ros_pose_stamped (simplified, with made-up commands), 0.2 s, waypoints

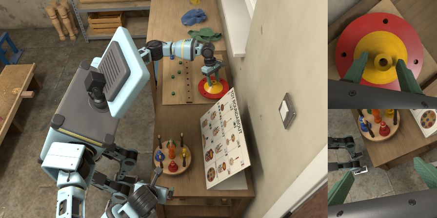R 412 -280 256, 4 54 -84, 100 -9 -1, 110. L 626 471 82, 24 -25 -94, -70 -72 1, 52. Base. Camera 550 -625 1190, -14 61 -78, 99 14 -6
right_pose: {position: {x: 0.4117, y: -0.2796, z: 0.2557}, orientation: {x: -0.709, y: -0.645, z: -0.206, w: 0.195}}
right_gripper: {position: 0.1100}
left_pose: {position: {x: 0.6263, y: 0.4707, z: 0.0819}, orientation: {x: 0.913, y: -0.370, z: 0.158, w: 0.071}}
left_gripper: {position: 0.0525}
base: {forward: 0.0000, left: 0.0000, turn_left: 0.000}

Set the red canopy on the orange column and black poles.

right_pose: {position: {x: 0.4117, y: -0.2795, z: 0.2556}, orientation: {x: -0.709, y: -0.645, z: -0.206, w: 0.195}}
left_pose: {position: {x: 0.6264, y: 0.4707, z: 0.0818}, orientation: {x: 0.913, y: -0.370, z: 0.158, w: 0.071}}
left_gripper: {position: 0.0125}
base: {forward: -0.0001, left: 0.0002, turn_left: 0.000}
